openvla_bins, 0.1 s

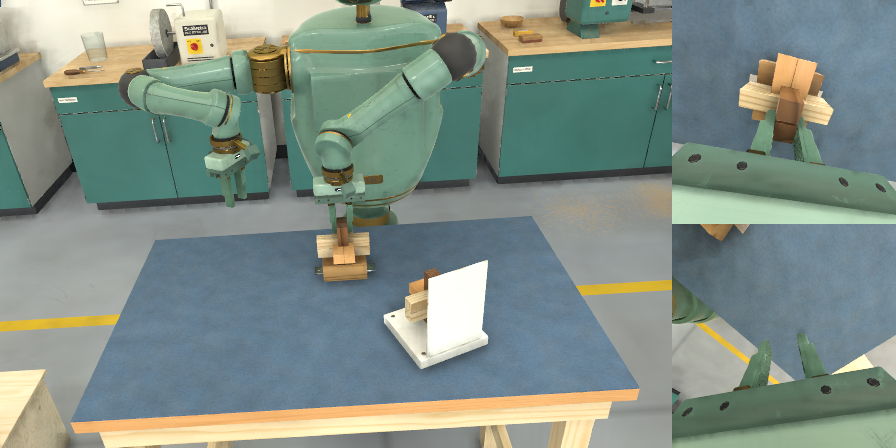R -230 -61 1317, 6 86 51, -47 47 -75, 34. L 14 6 1310, 7 87 49, -100 7 2, 23. Base. Camera 785, -6 -86 -51

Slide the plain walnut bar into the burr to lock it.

128 128 128 128 128 128 79 128 128 128 129 128 128 84 128 128 128
